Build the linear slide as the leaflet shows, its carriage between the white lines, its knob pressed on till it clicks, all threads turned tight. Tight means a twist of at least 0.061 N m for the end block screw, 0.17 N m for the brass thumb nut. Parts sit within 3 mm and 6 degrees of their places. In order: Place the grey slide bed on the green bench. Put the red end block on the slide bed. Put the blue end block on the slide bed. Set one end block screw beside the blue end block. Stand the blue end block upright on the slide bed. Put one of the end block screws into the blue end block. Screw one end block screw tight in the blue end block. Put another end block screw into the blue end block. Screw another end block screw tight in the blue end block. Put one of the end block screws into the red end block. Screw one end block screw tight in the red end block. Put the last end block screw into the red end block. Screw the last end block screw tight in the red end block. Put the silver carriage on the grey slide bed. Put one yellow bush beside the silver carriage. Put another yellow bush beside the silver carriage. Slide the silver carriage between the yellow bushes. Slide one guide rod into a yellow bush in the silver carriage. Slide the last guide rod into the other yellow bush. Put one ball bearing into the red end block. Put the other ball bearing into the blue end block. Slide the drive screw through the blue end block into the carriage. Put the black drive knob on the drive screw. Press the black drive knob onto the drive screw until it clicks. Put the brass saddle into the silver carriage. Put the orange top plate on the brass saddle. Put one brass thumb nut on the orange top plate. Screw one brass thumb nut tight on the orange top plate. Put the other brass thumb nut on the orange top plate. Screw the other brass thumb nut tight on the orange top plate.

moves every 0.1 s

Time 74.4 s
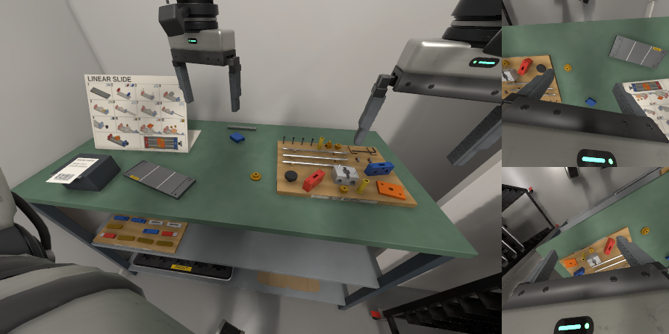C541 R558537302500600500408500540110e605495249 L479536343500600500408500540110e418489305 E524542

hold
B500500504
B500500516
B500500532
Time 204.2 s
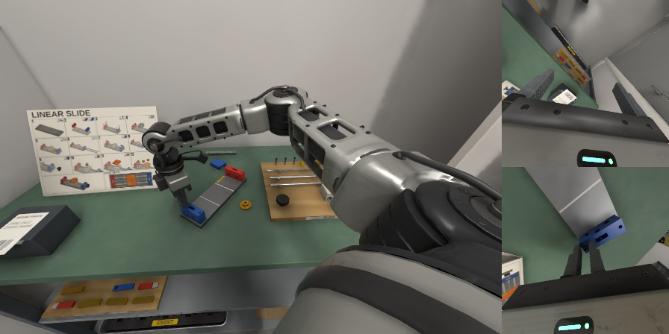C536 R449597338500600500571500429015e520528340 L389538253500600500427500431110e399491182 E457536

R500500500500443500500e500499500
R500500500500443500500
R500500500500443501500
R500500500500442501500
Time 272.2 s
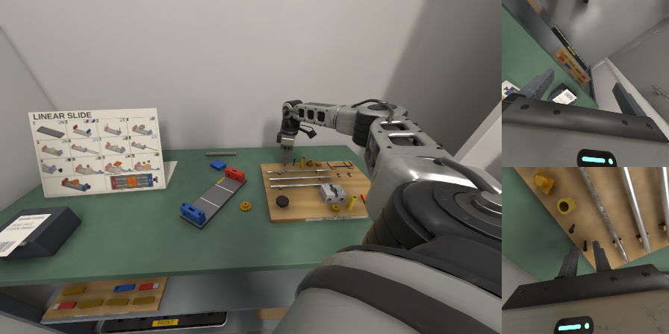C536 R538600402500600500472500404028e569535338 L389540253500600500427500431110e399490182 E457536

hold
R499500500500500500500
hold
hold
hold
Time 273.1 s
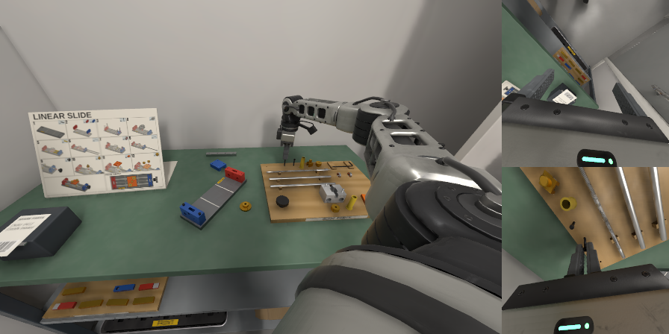C536 R537595401500600500476500403007e570534337 L389540253500600500427500431110e399490182 E457536

R475479485500478500500
R463483479500471500500
R458488475500468500500
R456491475500467500500
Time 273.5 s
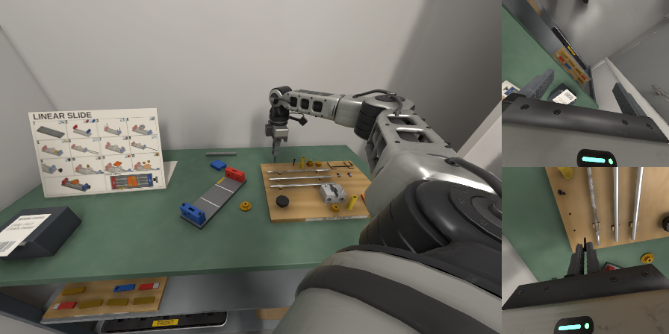C536 R523588393500600501516501401007e569531338 L389540253500600500427500431110e399490182 E457536

R456492475499467500500
R456493475499467500500
R455495474500467500500
R456497475500468500500e479495506
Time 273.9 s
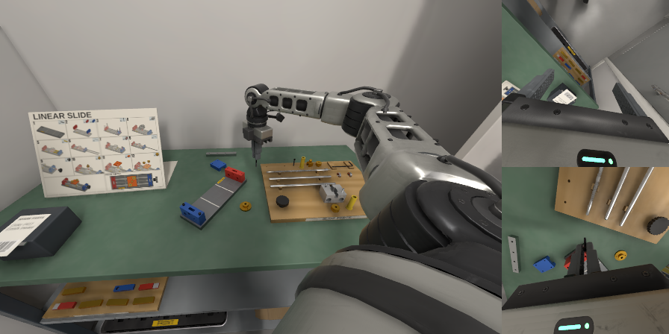C536 R504585382500600500562500421007e562530340 L389540253500600500427500431110e399490182 E457536

R460500477500470500500e478496506
R467503481500474500500e482499504
R481504488499485501500e490500502
R493502496499495501500
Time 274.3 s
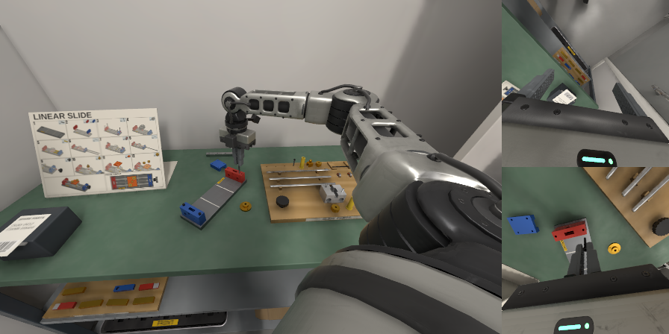C536 R490585374500600500586500449007e555529342 L389540253500600500427500431110e399490182 E457536

hold
hold
R501500501
R502500502
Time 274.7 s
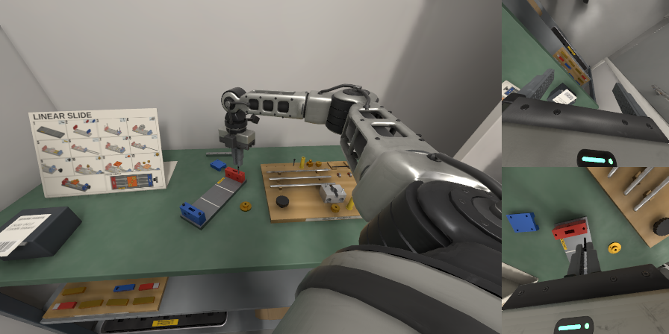C536 R490586374500600500586500449007e554529342 L389540253500600500427500431110e399490182 E457536

R503500504500500499500
R503500505
R503501505500500499500
R503502505
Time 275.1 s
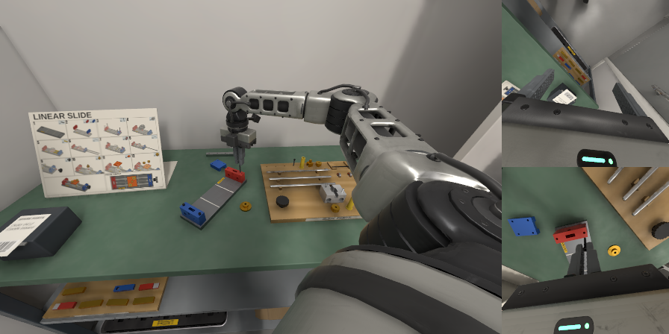C536 R491586376501600500586499449007e554529342 L389540253500600500427500431110e399490182 E457536

R503502505
R502502504
R502503503
R501504502
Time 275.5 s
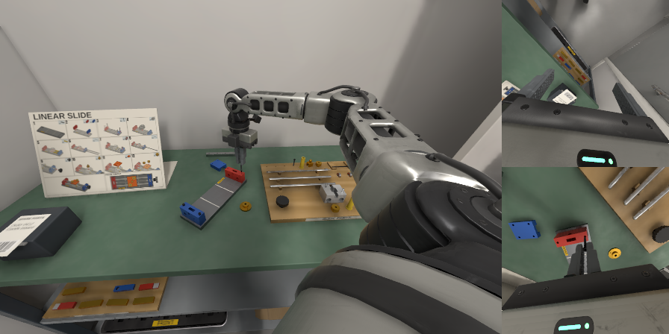C536 R492587378501600500586499449007e554529342 L389540253500600500427500431110e399490182 E457536

R501505501
R500505500
R500506499
R500506499
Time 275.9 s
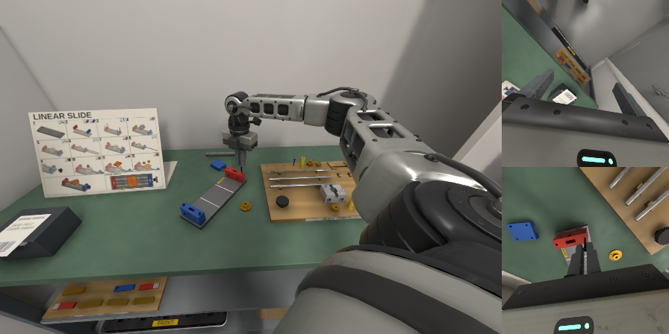C536 R492589378501600500586499449007e554530342 L389540253500600500427500431110e399490182 E457536

R500506500
R500505501
R500505500
R500505500
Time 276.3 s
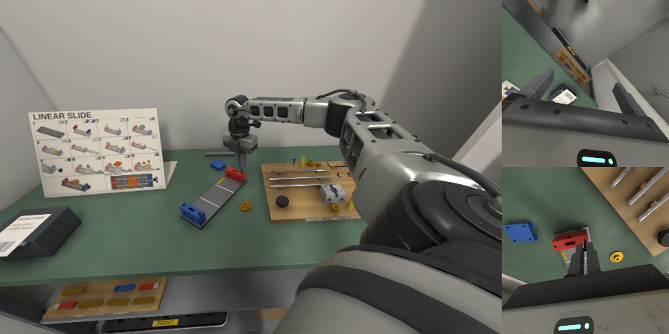C536 R492592378501600500586499449007e554531342 L389540253500600500427500431110e399490182 E457536

R500506500
R500506500
R500506500
R500505500
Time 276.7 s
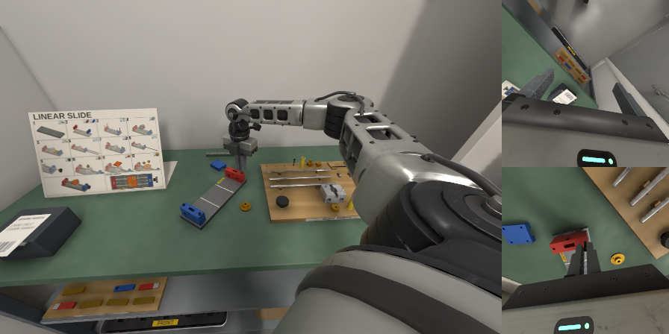C536 R492594378501600500586499449007e554532342 L389540253500600500427500431110e399490182 E457536

R500505500
R500505500
R500506500
R500506500
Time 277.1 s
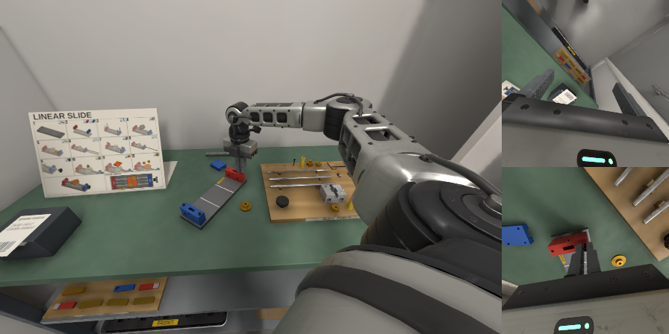C536 R492597378501600500586499449007e554533342 L389540253500600500427500431110e399490182 E457536

R500506500
R500505500
R500505500
hold
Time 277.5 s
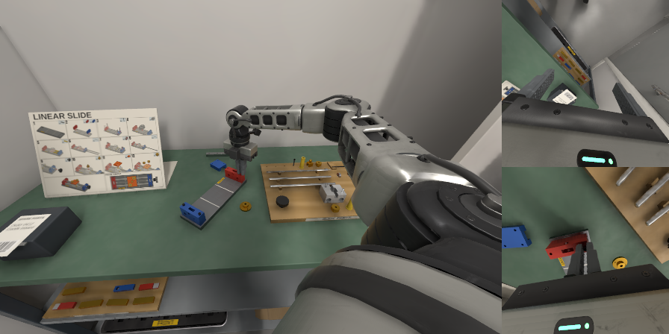C536 R492599378501600500586499449007e553533342 L389540253500600500427500431110e399490182 E457536

hold
hold
R499500500500522500500
R499500500500543499500
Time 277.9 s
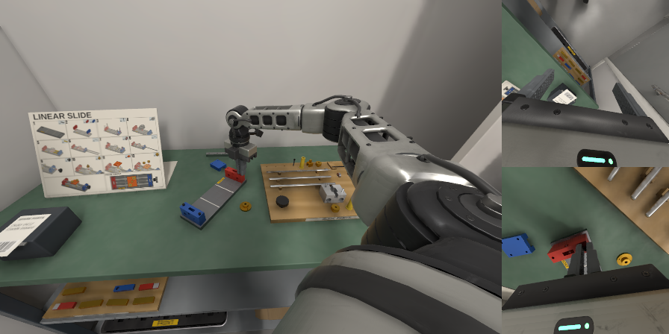C536 R492599378501600500573499431007e553534342 L389540253500600500427500431110e399490182 E457536

R500500500501550499500
R500500500501551500500e500498501
R500500500501551500500
R500500500501547500500
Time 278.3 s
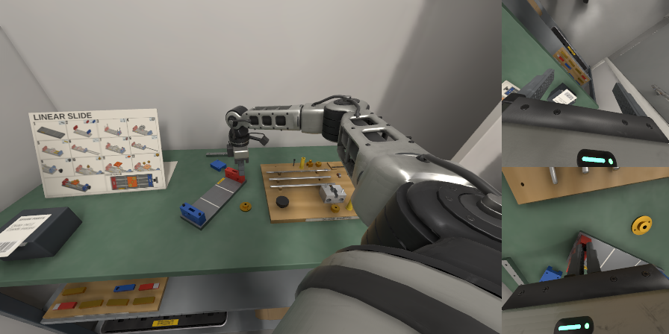C536 R492599378502600500505500400007e553533342 L389540253500600500427500431110e399490182 E457536

R500500500500529500500
R500500499500511500500
R500500499500502500500
hold
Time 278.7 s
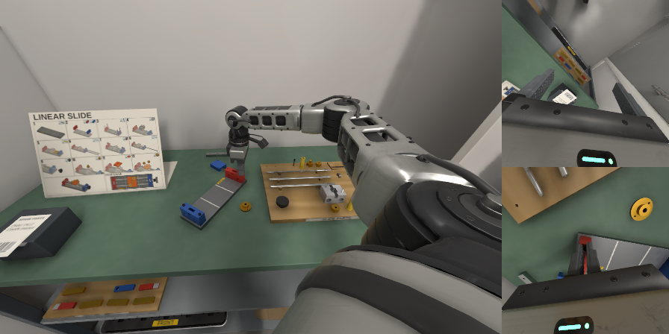C536 R492599378502600500488500401007e553534342 L389540253500600500427500431110e399490182 E457536

R500500499500500500510
R500500499500500500508
hold
hold
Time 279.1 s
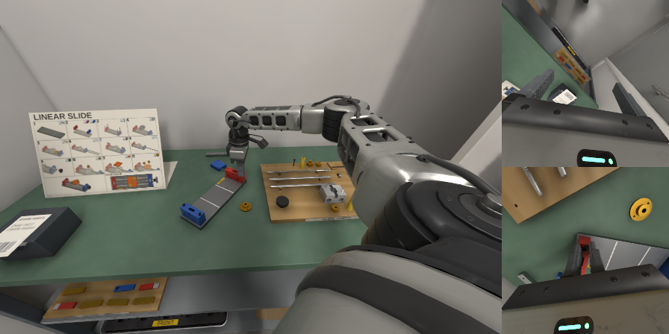C536 R492599378502600500488500401015e553534342 L389540253500600500427500431110e399490182 E457536

R500500501500496500500
R500500501499476500500
R500500500499456500500
R500500499499447501500
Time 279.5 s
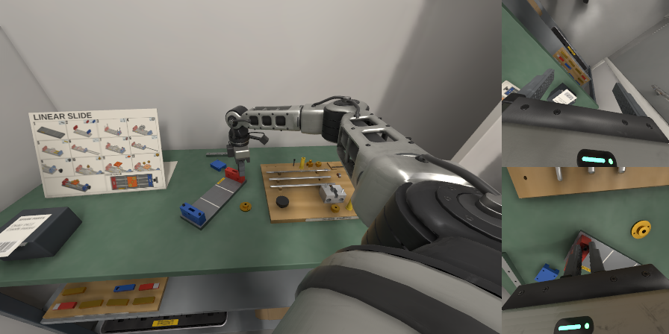C536 R492599378502600500532499405015e553534342 L389540253500600500427500431110e399490182 E457536

R500500500499445501500e501498500
R500500500500444500500 Le499503500
R499500500500444500500
R500500500499445500500
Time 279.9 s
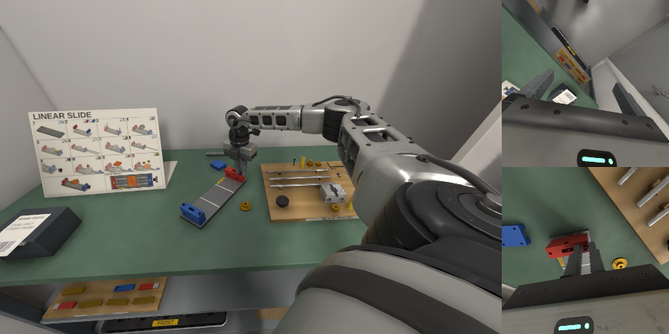C536 R492599378501600500592499460015e553534342 L389540253500600500427500431110e399491182 E457536

R500500501499445501500e501498500
R500500500500444501500
R500500500500444500500
R500500500500445500500
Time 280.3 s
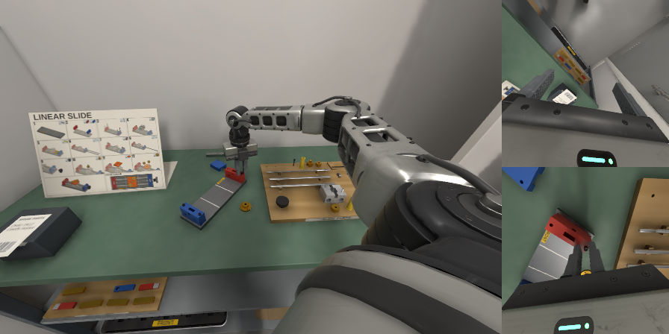C536 R492599378501600500591499542015e553534342 L389540253500600500427500431110e399491182 E457536

R500500500499445500500
R501500500499445500500
R500500500500444501500e500498500 Le501500500
R500500500500444501500
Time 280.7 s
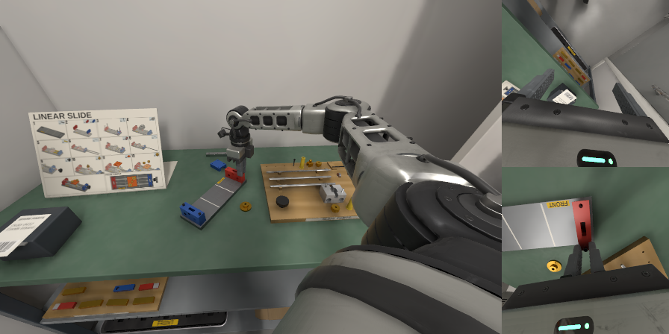C536 R492599378500600500529500596015e553534342 L389540253500600500427500431110e399491182 E457536

R500500500500445500500
R500500500500445500500
R499500500499444500500
R500500500500444500500
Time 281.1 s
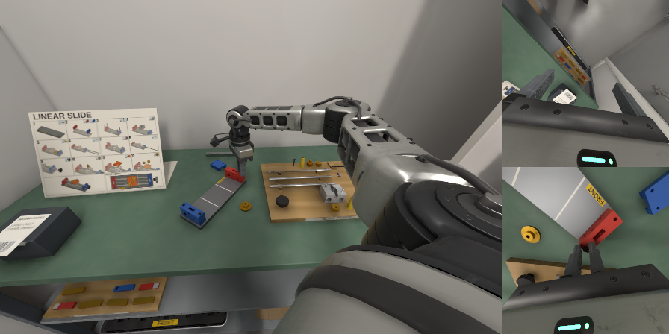C536 R492599378501600500449500586015e553534342 L389540253500600500427500431110e399491182 E457536

R500500500500445501500
R500500500500445501500e500497501
R500500501500448500485
R500500500500468500500
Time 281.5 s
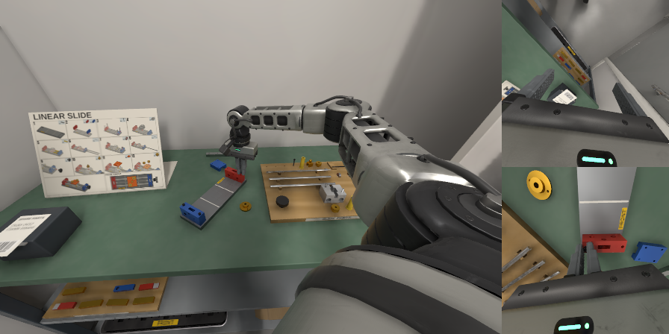C536 R492599378500600500403500526007e554534342 L389540253500600500427500431110e399491182 E457536

R500500500500489500500
hold
R499500500500504500500
R499500500500524500500
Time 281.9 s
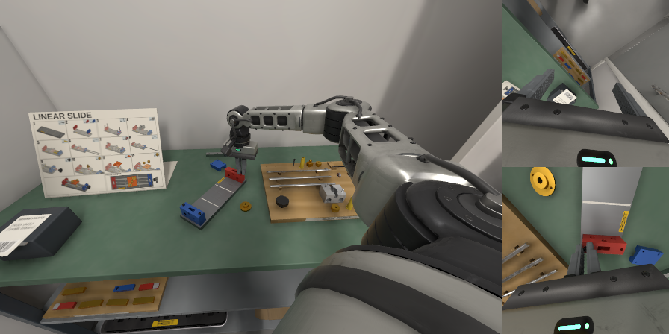C536 R492599378500600500404500529007e554534342 L389540253500600500427500431110e399491182 E457536

R499500500500544500500
R500500500500553500500
R500500500500555500500
R500500500500555500500
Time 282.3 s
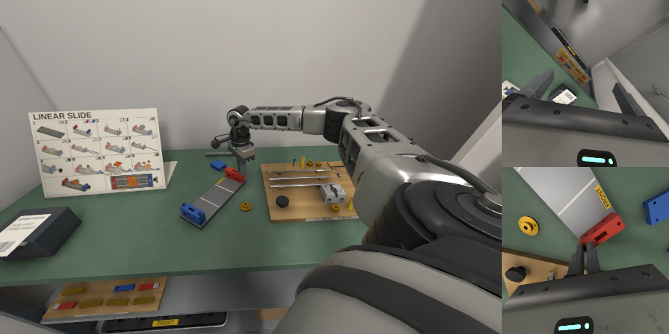C536 R492599378500600500453500589007e554534342 L389540253500600500427500431110e399491182 E457536

R500500500500555500500e500497501
R500500500500556500500
R500500500500556500500
R500500500500555500500
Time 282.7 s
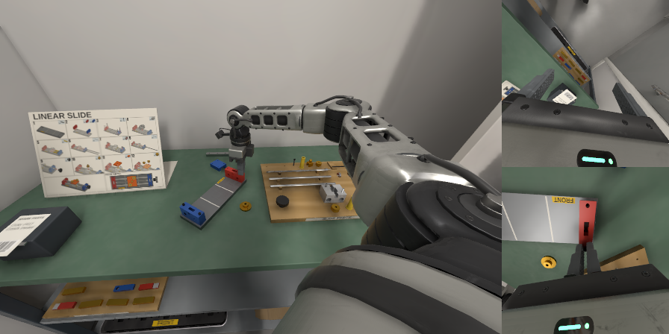C536 R492599378500600500535500594007e554534342 L389540253500600500427500431110e399491182 E457536

R500500500500555500500
R500500499500556500500
R500500499500556500500e500497501
R500500499500555500500
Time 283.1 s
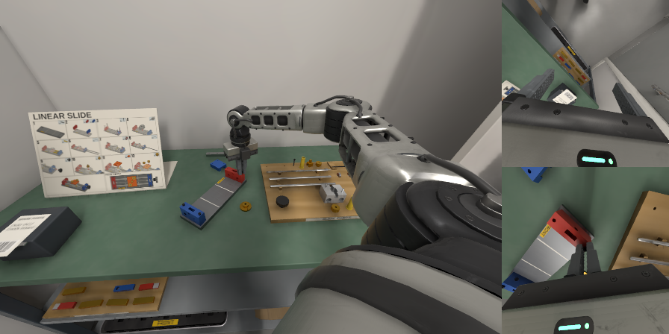C536 R492599378500600500589500546007e554534342 L389540253500600500427500432110e399491182 E457536

R500500499499555500500
R499500499499555500500
R499500499500556500500
R499500499500556500500
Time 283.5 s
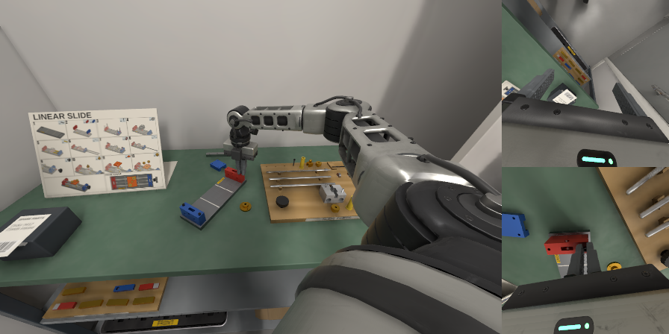C536 R492599378500600500589500455007e554534342 L389540253500600500427500431110e399491182 E457536

R499500499499555500500e500498501
R499500499499555500500
R499500499500555500500
R499500500500555500500
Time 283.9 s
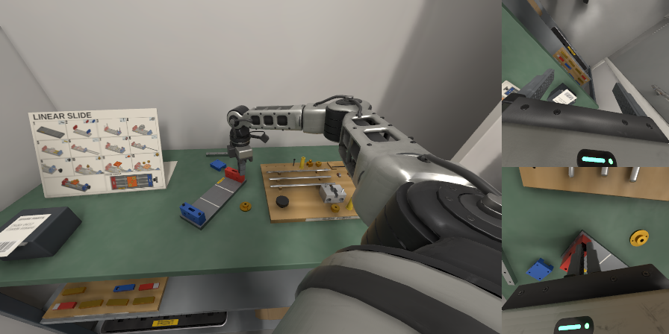C536 R492599378500600500527500404007e554533342 L389540253500600500427500431110e399491182 E457536

R499500500500552500500
R499500500500532500500
R499500500500511500500
hold
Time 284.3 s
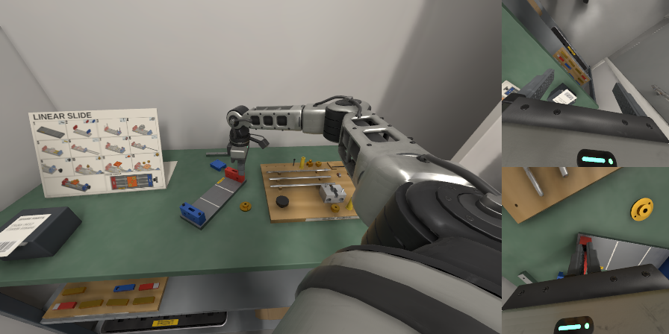C536 R492599378500600500488500401007e554534342 L389540253500600500427500431110e399491182 E457536

hold
R499500500500500501510
R499500500500500501508
hold
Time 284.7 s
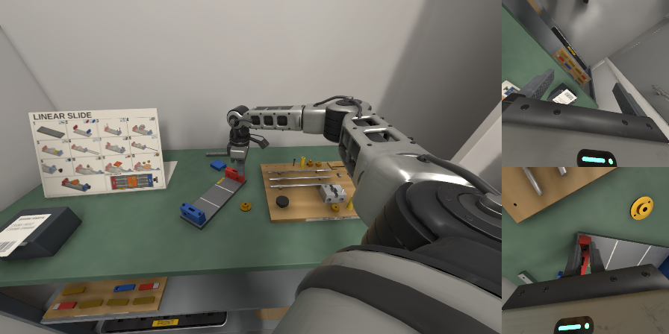C536 R492599378500600500488500401015e554534342 L389540253500600500427500431110e399491182 E457536

hold
R501500500500496500500
R501500500500476500500e500497501
R500500500500456500500
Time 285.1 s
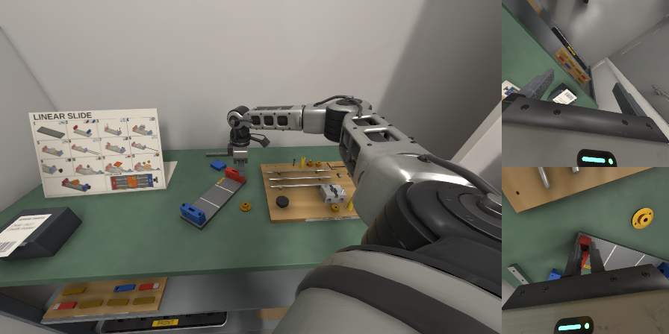C536 R492600378500600500512500401015e554534342 L389540253500600500427500432110e399491182 E457536

R500500500500447500500
R500500500500445500500
R500500500500444500500
R500500500500444500500
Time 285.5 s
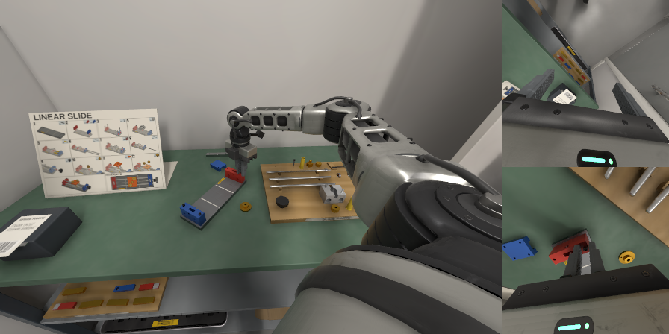C536 R492600378500600499582500442015e554534342 L389540253500600500427500431110e399491182 E457536

R500500500501444500500
R500500500501445500500e501498500
R500500500500445500500
R499499500500444501500
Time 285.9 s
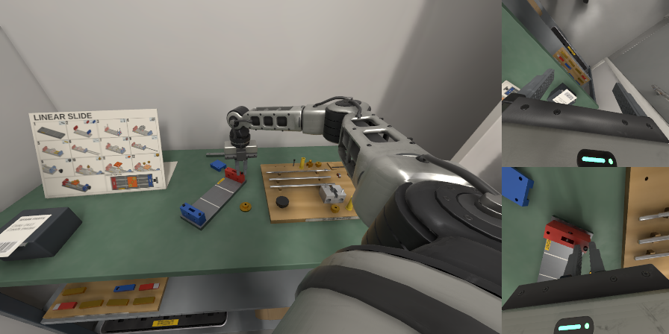C536 R492600378500600500598500522015e554534342 L389540253500600500427500431110e399491182 E457536

R500500500500444501500
R500500500500445500500
R500500500500445500500
R500500500500445500500e500497501
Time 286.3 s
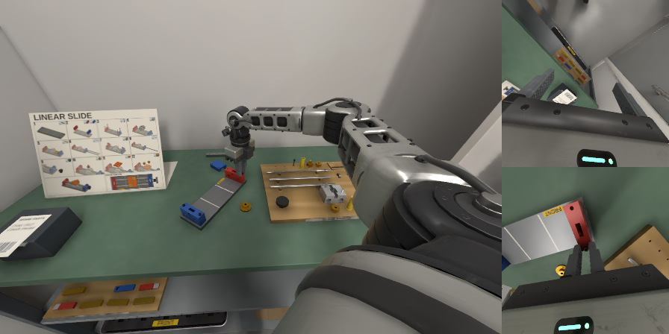C536 R492600378500600500549501587015e554535342 L389540253500600500427500431110e399491182 E457536

R501500500500445500500
R500500500500444500500
R500500500500444500500
R500500500500445501500
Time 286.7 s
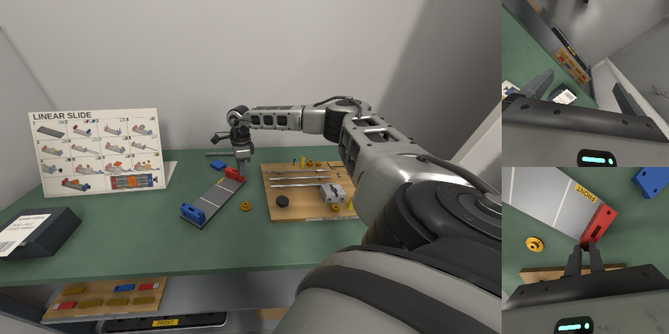C536 R492599378500600500468500595015e554534342 L389540253500600500427500431110e399491182 E457536

R500500500500445501500
R500500500500445500500
R500500500501444500500e499498501
R500500500500448500485
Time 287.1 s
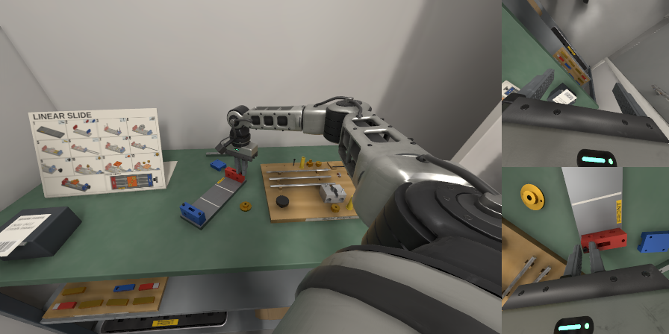C536 R492599378500600500408500540015e554534342 L389540253500600500427500431110e399491182 E457536

R500500500500468500500
R499500500500489500500
hold
R499500500500504500500
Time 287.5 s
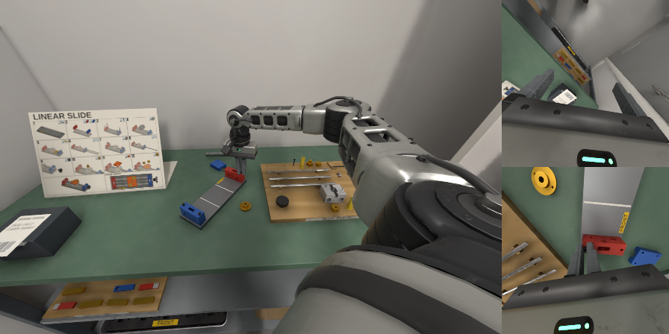C536 R492599378500600500403500523007e554534342 L389540253500600500427500431110e399491182 E457536

R500500500500523500500
R500500500500544500500
R500500500500554500500
R500500500500555500500
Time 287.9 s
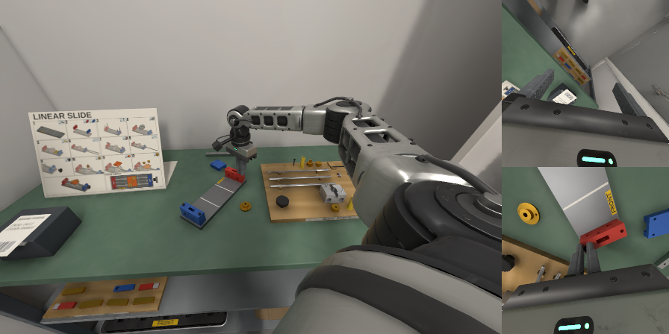C536 R492599378500600500436500577007e554534342 L389540253500600500427500431110e399491182 E457536

R500500500500555500500e499498501
R500500500500556500500
R500500500500556500500
R500500500500555500500
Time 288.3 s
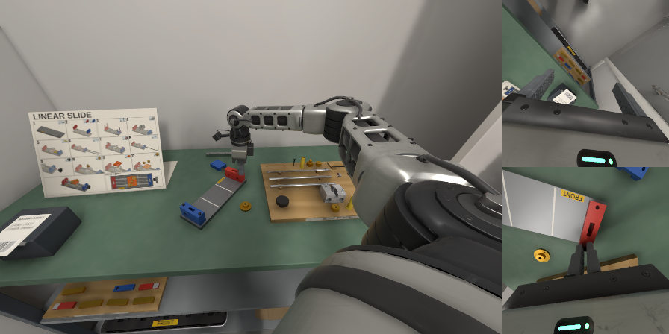C536 R492599378500600500515500599007e554534342 L389540253500600500427500431110e399491182 E457536

R500500500499555500500e501498500
R500500499499555500500
R500500499500556500500
R500500499500556500500
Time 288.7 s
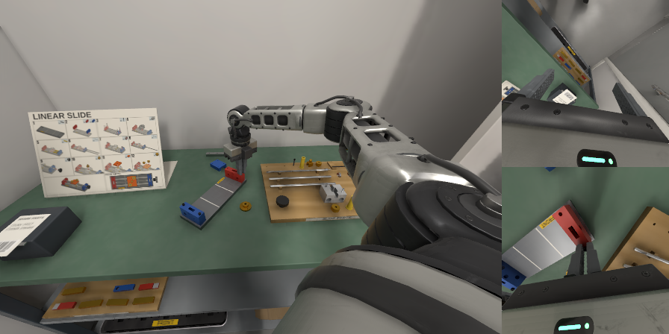C536 R492599378499600500583500555007e554534342 L389540253500600500427500431110e399491182 E457536

R500500499499555500500
R500500499499555500500e499498501
R499500499499555500500
R499500499500555500500
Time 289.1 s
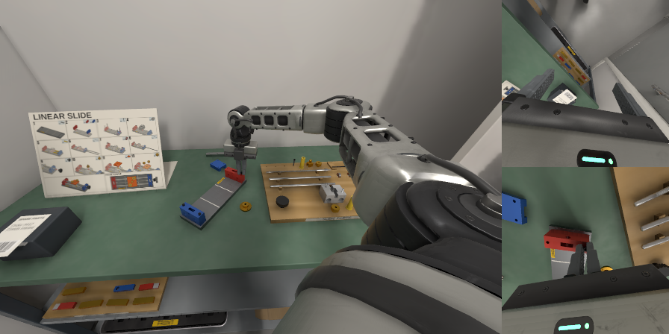C536 R492599378499600500597501475007e554534342 L389540253500600500427500431110e399491182 E457536

R499500499500556499500
R499500499499556500500
R499500499499555500500e500498501
R499500499499555500500
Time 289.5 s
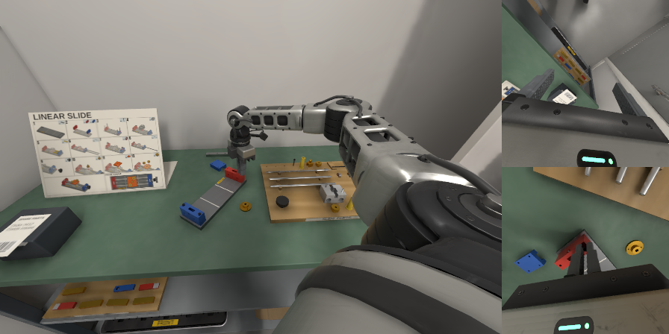C536 R492599378500600500555500417007e554534342 L389540253500600500427500431110e399491182 E457536

R499500499499555500500
R499500499500552500500
R499500500500532500500
R499500500500511500500
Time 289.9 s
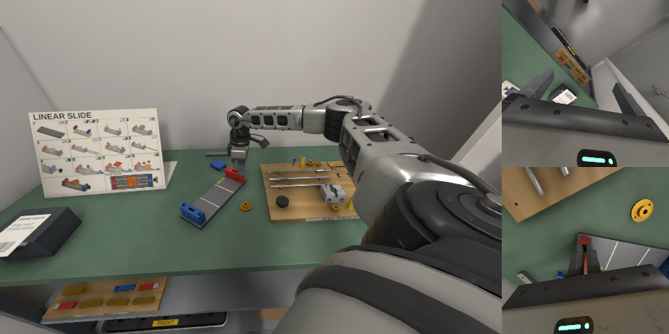C536 R492599378500600500488500401007e554534342 L389540253500600500427500431110e399491182 E457536

hold
hold
R499500500500500501510
R499500500500500501508
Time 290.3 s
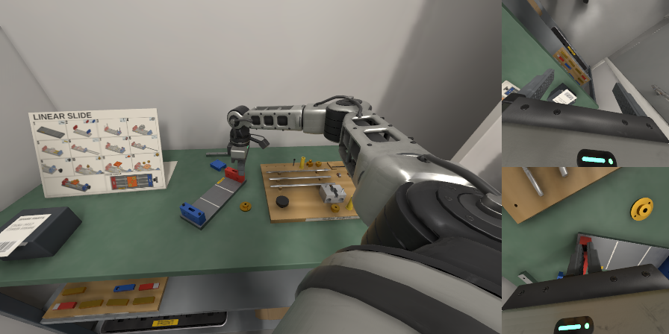C536 R492599378499600500488500401017e554534342 L389540253500600500427500431110e399491182 E457536

hold
hold
R500500500500496500500
R500500500500477500500
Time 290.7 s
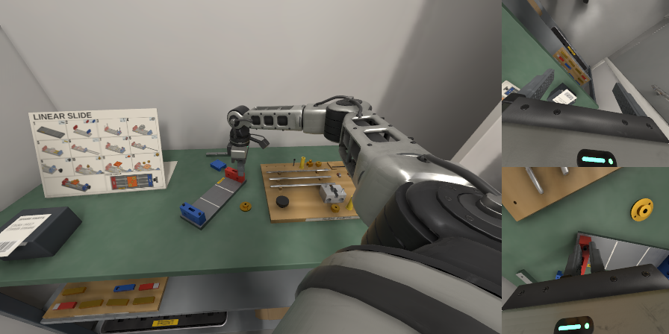C536 R492599378499600500495500400015e554534342 L389540253500600500427500431110e399491182 E457536

R500500500500456500500e500498501
R500500500500446500500
R500500500501445500500
R500500500501445500500
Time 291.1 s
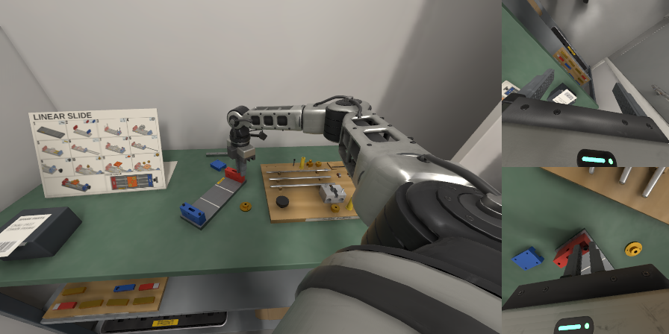C536 R492599378499600500567500426015e554534342 L389540253500600500427500431110e399491182 E457536

R501500500500444500500
R500500500500444500500
R500500500500445500500e500498501
R500500500500445500500
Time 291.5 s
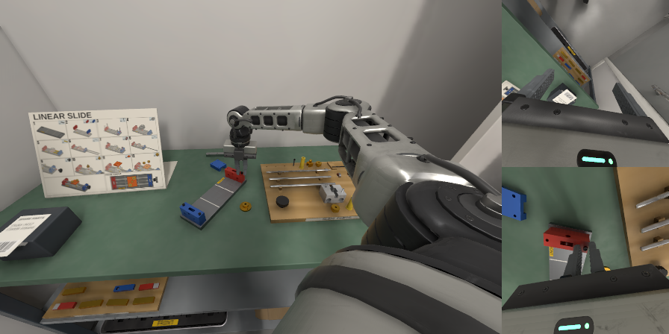C536 R492599378500600499600500501015e554534342 L389540253500600500427500431110e399491182 E457536

R500500500501444501500
R500500500501444501500
R500500500500445500500
R500500500500445500500
